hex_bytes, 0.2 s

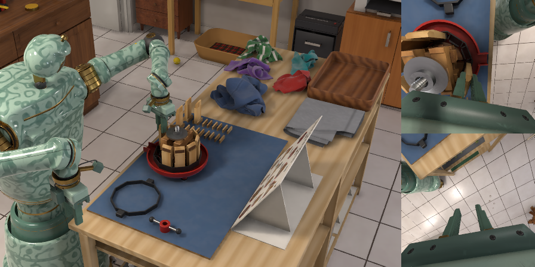R -327 1003 1052, 1 100 1, 71 0 -70, 34. L -135 1155 1691, 1 100 0, -71 0 71, 13. Base. Camera 1297, 1 57 82, 100 -1 0

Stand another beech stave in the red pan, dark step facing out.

800800800800800800B0D80580083C800800800FF2800800800
